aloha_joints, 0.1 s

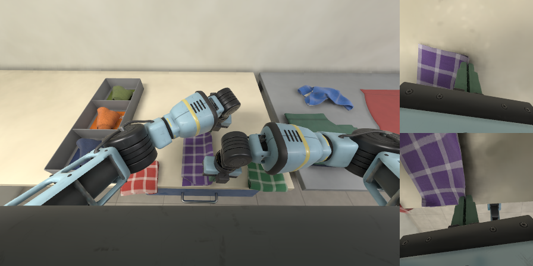R joints 86 31 -92 121 64 -76 90, 344 -46 828, -1 21 -98, 1 -98 -21, 2. L joints 85 -10 -73 52 40 -93 57, 567 -43 828, 21 20 -96, 1 -98 -21, 2. Torso joints 447. Base. Head 0 54. Camera 163 0 1351, 59 0 -81, 0 -100 0
[1.482, -0.181, -1.277, 0.909, 0.691, -1.627, 1.000, 0.02, 1.507, 0.538, -1.605, 2.107, 1.118, -1.333, 1.574, 0.02, 0.447, 0.000, 0.000, 0.000, 0.001, 0.940]

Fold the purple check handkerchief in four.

[1.476, -0.195, -1.316, 0.924, 0.708, -1.624, 1.044, 0.00, 1.493, 0.579, -1.626, 2.153, 1.087, -1.321, 1.588, 0.00, 0.448, 0.000, 0.000, 0.000, 0.001, 0.940]
